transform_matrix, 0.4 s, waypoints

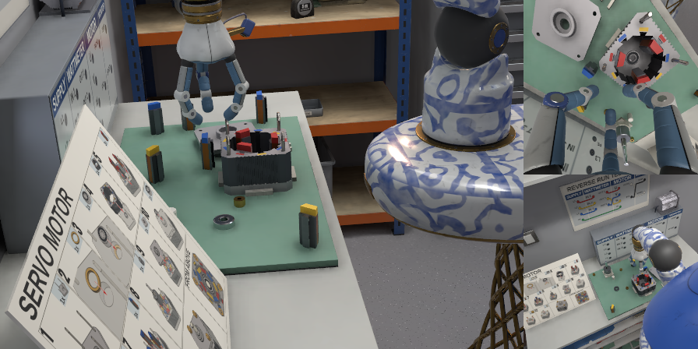R 474 -8 135, 0 -1 -100, -18 98 -1, 41, tips 0 -28 147, 25 14 147, -25 14 147. Base. Camera 451 1180 583, -4 -90 -43, -100 7 -5
matrix: -0.984 -0.180 -0.003 0.474 -0.180 0.984 -0.006 -0.008 0.004 -0.006 -1.000 0.135; gripper: 0.041; thumb: 0.000 -0.028 0.147; index: 0.025 0.014 0.147; middle: -0.025 0.014 0.147
base: 0.000 0.000 0.000

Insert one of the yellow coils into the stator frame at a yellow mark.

matrix: -0.997 0.080 -0.001 0.565 0.080 0.997 0.002 -0.019 0.001 0.002 -1.000 0.114
